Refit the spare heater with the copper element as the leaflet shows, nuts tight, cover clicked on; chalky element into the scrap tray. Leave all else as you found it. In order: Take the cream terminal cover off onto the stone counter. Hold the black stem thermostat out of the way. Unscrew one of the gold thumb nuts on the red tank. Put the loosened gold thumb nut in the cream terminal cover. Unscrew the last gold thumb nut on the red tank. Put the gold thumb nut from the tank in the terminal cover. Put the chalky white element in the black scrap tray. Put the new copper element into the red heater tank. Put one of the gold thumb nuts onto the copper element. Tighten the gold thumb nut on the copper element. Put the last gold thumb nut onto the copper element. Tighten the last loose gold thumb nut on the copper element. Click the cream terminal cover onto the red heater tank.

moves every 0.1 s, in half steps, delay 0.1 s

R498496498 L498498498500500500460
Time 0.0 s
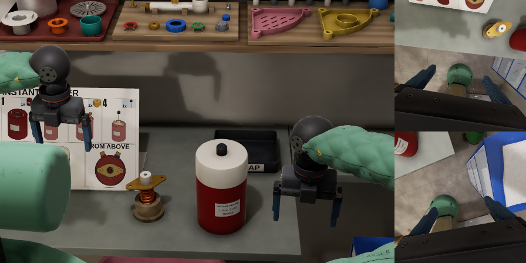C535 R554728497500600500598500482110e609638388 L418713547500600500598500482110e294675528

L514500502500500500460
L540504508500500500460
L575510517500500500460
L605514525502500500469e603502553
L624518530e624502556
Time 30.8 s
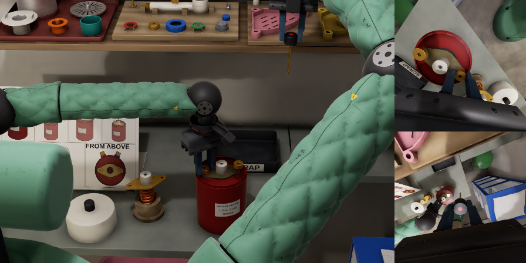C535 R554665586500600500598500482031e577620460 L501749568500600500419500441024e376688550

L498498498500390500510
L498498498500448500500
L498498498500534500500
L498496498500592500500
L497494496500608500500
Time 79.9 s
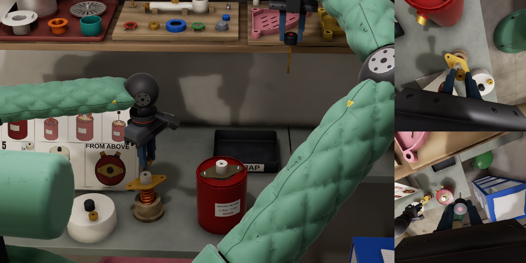C535 R554665586500600500598500482031e576622460 L460748576500600500440500420023e336693547

L379534504500526500500e406522469
L389554502500528500500e414526468
L407574502500528500500
L441586501500524502500
L468582501500520502500
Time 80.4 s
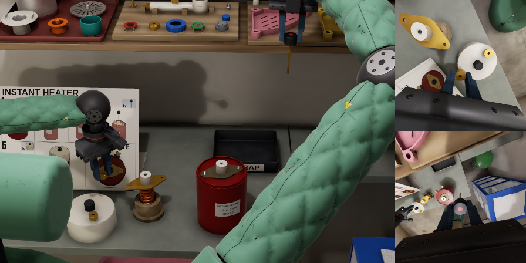C535 R554665586500600500598500482031e576623460 L430761577501600500421501438023e310700538

L488564498500514500500
L496536499500508500515
L500516498
hold
hold
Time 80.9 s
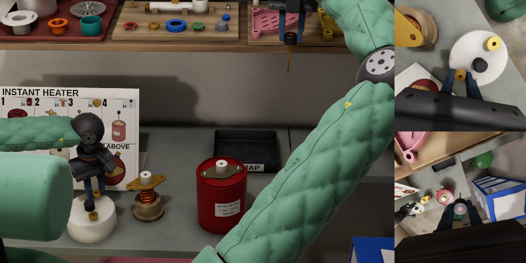C535 R554665587500600500598500482031e576623460 L426776577500600500415500448036e307707536

L498496498
hold
hold
L498472498500500498500
L502444498498502498500
L516420496493504495500e516472510
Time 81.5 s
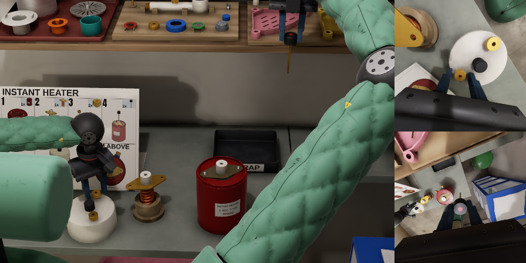C535 R554665587500600500598500482031e576623460 L426775577500600500415500448038e307706536

Re491504524 L533410493487508492512
L565416490482510490500e558486526
Re494494525 L596428490480512489500e586498536
L613458485478512489500
L620466488480512491500
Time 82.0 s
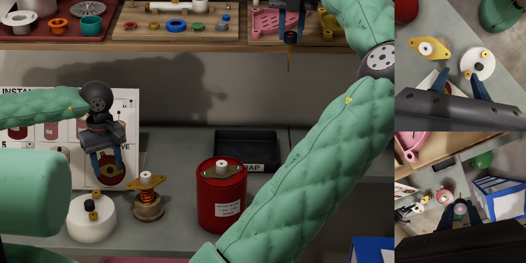C535 R554664586500600500598500482031e576621460 L440754575507599487411500454050e317699541

L622466488480512491500
L621468486480512491500
L617468485480510491500
L617466487480512491500
L615470487481512493500
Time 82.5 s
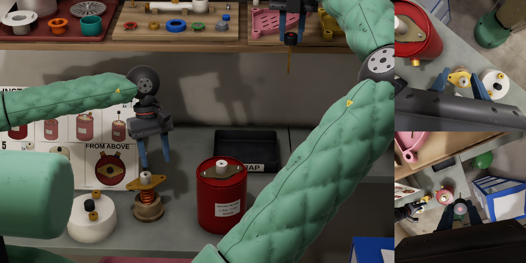C535 R554665587500600500598500482031e576622460 L473746573512594467407500464050e346701549

L619472486481510493500
L618476489481510493500
L612482489481510493500
L583488490487508494500
L551494490491504497500
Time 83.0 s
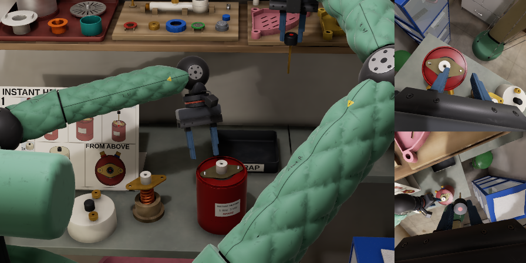C535 R554665587500600500598500482031e576622460 L505739570513585449403499474050e380703550

L523496494496502499500
L508496497
L500496500500500498500
hold
L500498498
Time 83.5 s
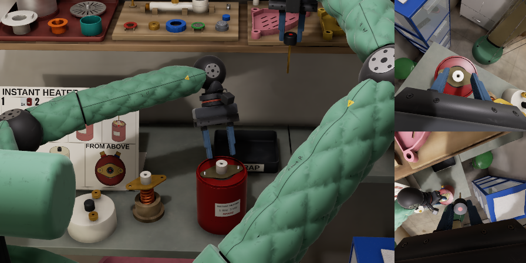C535 R554665586500600500598500482031e576622460 L512739569513582445403500477050e389704548

hold
hold
hold
hold
hold
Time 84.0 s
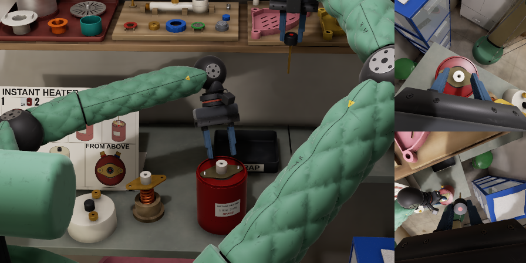C535 R554665586500600500598500482031e576622460 L513739569513582445403500477050e389704548

hold
L496496499
hold
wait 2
L498518498
L498538498500498500500
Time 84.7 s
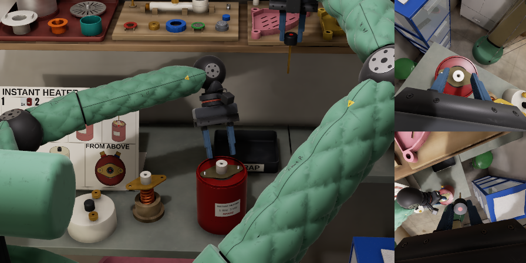C535 R554665586500600500598500482031e576622460 L512739570513582445403500477050e389704548

L498546498
L498538498
L498522498
hold
hold
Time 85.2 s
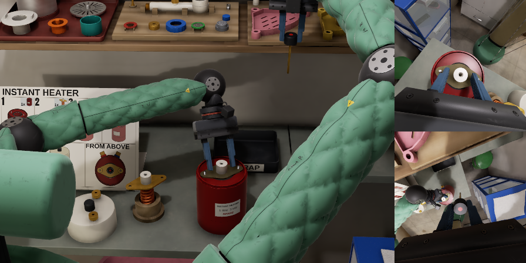C535 R554665587500600500598500482031e576622460 L513749570513582445403500476050e389709548

L497496496502500500460
L498496498502500500460
L498496498500500500460
L498496498500500500471
hold
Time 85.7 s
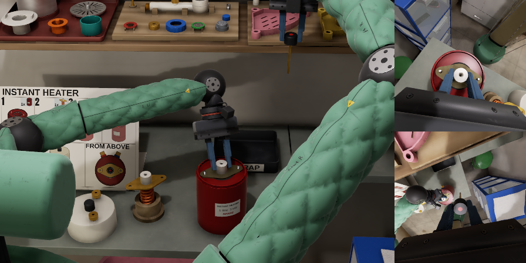C535 R554665586500600500598500482031e576622460 L513749570513583445403500476030e389709548

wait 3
L498482498
L498462498
L497426496
L495396497
L496380499
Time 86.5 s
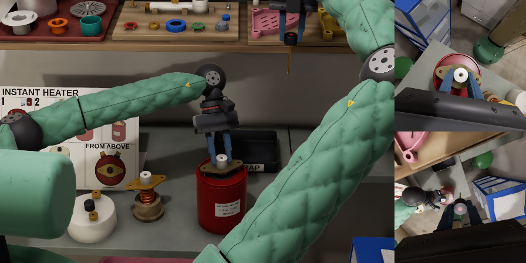C535 R554665587500600500598500482031e576622460 L513742570513583445403500476030e389705548

L496384503504500499500
L497410519525504504500
L498448541552508510500
L502486566577516515500
L505522586589520515500
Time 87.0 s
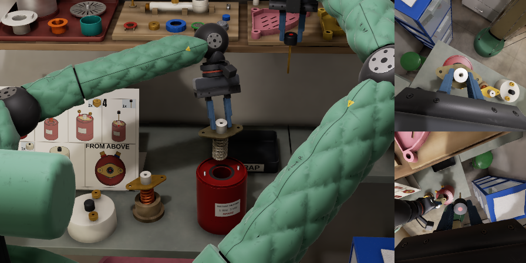C535 R554665587500600500598500482031e576622460 L512718574509592462402501479030e391686548

L508554596587526511500
L512576597576530505500
L516590597565532500500
L517592586552534498500
L518592582544538495500
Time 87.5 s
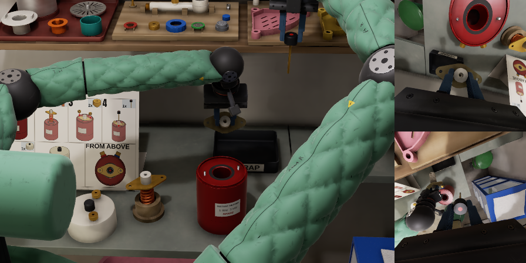C535 R554665586500600500598500482031e575622461 L516734599502595532400501504030e392676546

L522592582541544492500
L525588583537550488500
L526584581532554487500
L527578583528560486500e498590502
L525562575524560484500
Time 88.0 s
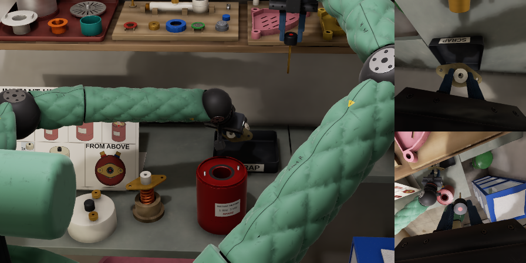C535 R554665586500600500598500482031e576622460 L523758622529578556411501545030e389692548

L517544558518550487500
L510530539515534490500
L502508516509516493500
L498498502
hold
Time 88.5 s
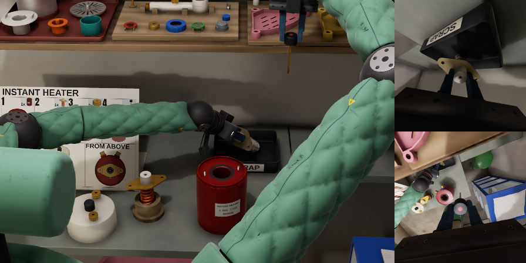C535 R554665587500600500598500482031e576621460 L528770636556567549434500575028e388706548

hold
L497514496
L497530496
L495546497500502500500
L498550498
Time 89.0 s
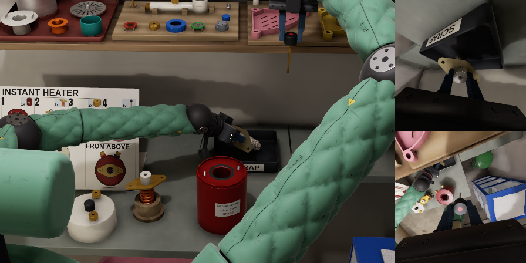C535 R554665586500600500598500482031e576621460 L528772636557565550434500575027e388708548

L498550498
L497546496
L495532495
L497520494498498502527
hold
